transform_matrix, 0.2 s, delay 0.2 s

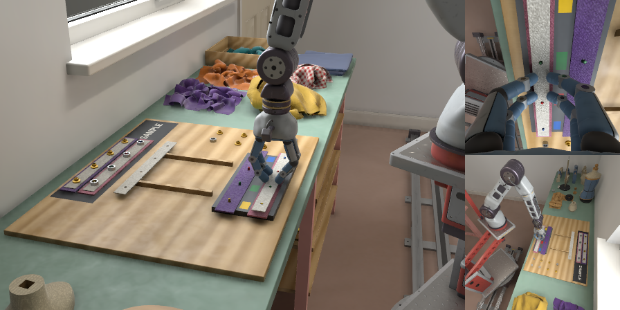R 475 -349 45, 0 0 -100, 48 -88 0, 12, tips 18 -14 145, 18 14 146, -18 14 146, -18 -17 146. Base. Camera 1322 362 581, -65 -64 -41, -71 71 0
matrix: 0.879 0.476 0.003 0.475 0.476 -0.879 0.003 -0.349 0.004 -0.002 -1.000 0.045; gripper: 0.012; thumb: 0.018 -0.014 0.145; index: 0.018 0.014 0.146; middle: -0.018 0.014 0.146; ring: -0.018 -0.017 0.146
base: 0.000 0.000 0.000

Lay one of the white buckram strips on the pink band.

matrix: 0.879 0.476 0.003 0.474 0.476 -0.879 0.003 -0.349 0.004 -0.001 -1.000 0.042; gripper: 0.028; thumb: 0.018 -0.022 0.146; index: 0.018 0.022 0.146; middle: -0.018 0.022 0.147; ring: -0.018 -0.022 0.146
